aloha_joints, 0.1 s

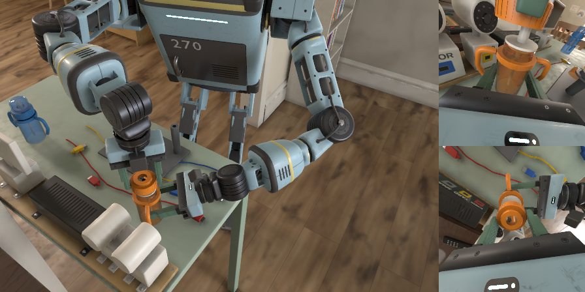R joints 121 6 -95 65 -84 88 -151, 581 -12 161, 0 -1 -100, -50 87 -1, 59. L joints 71 30 -68 87 119 -18 110, 568 -11 56, 37 -90 -21, -92 -38 0, 59. Torso joints 407. Base. Camera 1013 259 739, -70 -16 -70, -23 97 1
[1.234, 0.532, -1.180, 1.523, 2.076, -0.309, 1.925, 0.54, 2.110, 0.105, -1.666, 1.136, -1.469, 1.532, -2.641, 0.53, 0.407, 0.000, 0.000, 0.000]

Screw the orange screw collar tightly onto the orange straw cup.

[1.233, 0.532, -1.179, 1.523, 2.076, -0.309, 1.924, 0.48, 2.107, 0.110, -1.667, 1.149, -1.471, 1.528, -2.634, 0.45, 0.407, 0.000, 0.000, 0.000]
